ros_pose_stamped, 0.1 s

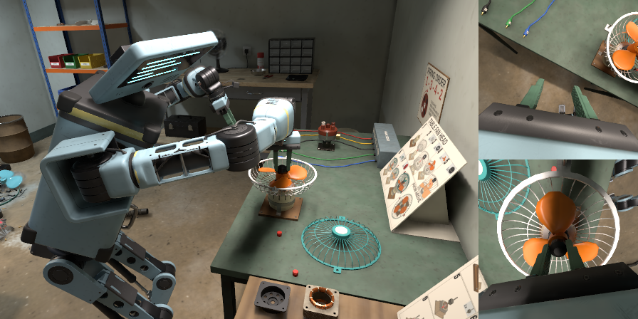R 572 13 968, 1 0 -100, -99 13 -1, 30. L 432 286 1042, 42 -6 -91, -15 -99 0, 55. Base. Camera 328 -951 1467, 9 90 -43, 99 -12 -4
right_pose: {position: {x: 0.5718, y: 0.0126, z: 0.9681}, orientation: {x: -0.661, y: 0.751, z: -0.002, w: 0.003}}
right_gripper: {position: 0.0302}
left_pose: {position: {x: 0.4318, y: 0.2860, z: 1.0420}, orientation: {x: 0.973, y: -0.074, z: 0.216, w: 0.015}}
left_gripper: {position: 0.0550}
base: {forward: 0.0000, left: 0.0000, turn_left: 0.000}

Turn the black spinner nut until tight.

right_pose: {position: {x: 0.5713, y: 0.0116, z: 0.9682}, orientation: {x: -0.625, y: 0.781, z: -0.007, w: 0.004}}
right_gripper: {position: 0.0196}
left_pose: {position: {x: 0.4316, y: 0.2857, z: 1.0422}, orientation: {x: 0.973, y: -0.074, z: 0.216, w: 0.015}}
base: {forward: 0.0001, left: 0.0000, turn_left: 0.000}
